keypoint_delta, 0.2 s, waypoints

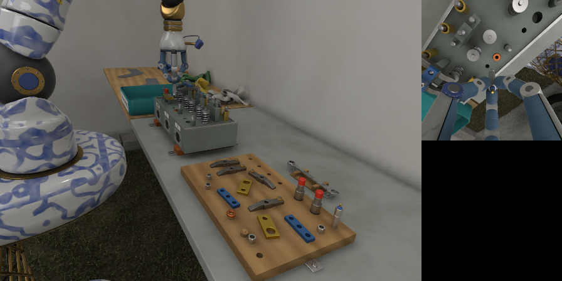R -116 175 885, 1 100 -1, -77 0 -63, 7, tips 0 -11 146, 10 6 146, -10 6 146. Base. Camera 354, 2 41 91, 100 -4 0

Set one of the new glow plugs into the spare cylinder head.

R496531512495500498507500505t500511495i486492492m513492492 B500500500
